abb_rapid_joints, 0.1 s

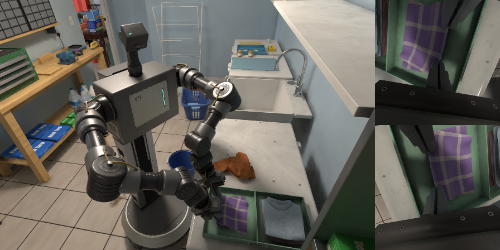R joints 92 24 -114 91 -40 -2 32, 607 -93 886, 23 39 -89, 77 49 41, 3. L joints 97 -9 -119 89 -67 -19 129, 560 -16 886, 45 4 -89, -77 -48 -42, 2. Torso joints 744. Base. Camera 902 -519 1713, -58 57 -58, 72 69 -4
T_ROB_R: MoveAbsJ [92.4,24.0,-114.3,90.8,-39.8,-1.7,31.8], vmax, fine, tool0;
T_ROB_R: g_MoveTo 3.1;
T_ROB_L: MoveAbsJ [97.0,-9.2,-119.0,89.1,-66.6,-19.0,128.7], vmax, fine, tool0;
T_ROB_L: g_MoveTo 2.1;
Set_torso [743.6];
Set_base [0.0,0.0,0.0];

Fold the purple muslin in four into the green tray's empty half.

T_ROB_R: MoveAbsJ [92.3,24.2,-114.4,91.0,-40.1,-1.4,31.9], vmax, fine, tool0;
T_ROB_R: g_MoveTo 4.4;
T_ROB_L: MoveAbsJ [96.6,-9.3,-118.8,89.1,-66.5,-19.0,128.9], vmax, fine, tool0;
T_ROB_L: g_MoveTo 0.0;
